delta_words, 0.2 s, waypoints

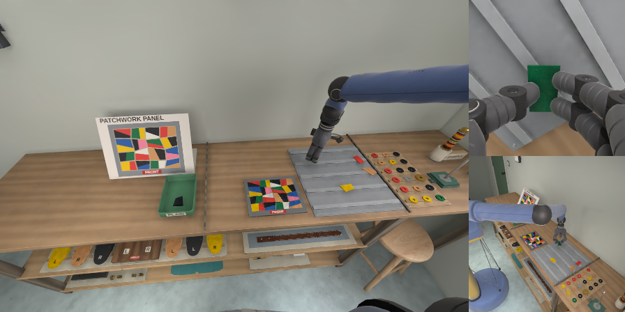R 394 669 665, -1 100 1, -56 1 -83, 12, tips 0 -19 177, 15 15 178, -15 15 178. Base. Head -5 45. Camera 735, 0 71 71, 100 1 0

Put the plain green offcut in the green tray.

R left 114 up 10 near 30 tipnear 1 ccw 4 close 12t500511496i500492497m500493497 B500500500
